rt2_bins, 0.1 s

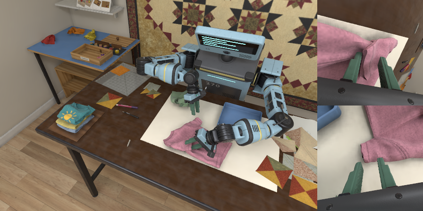R 416 -63 67, 23 30 -93, 94 -32 12, 29. L 630 -11 41, 10 -70 -70, 10 -70 71, 33. Base. Camera 1265 152 900, -65 -35 -68, -46 89 -1

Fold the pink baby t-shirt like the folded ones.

0 128 128 128 128 128 128 188 128 127 127 128 128 128 191 128 128 128
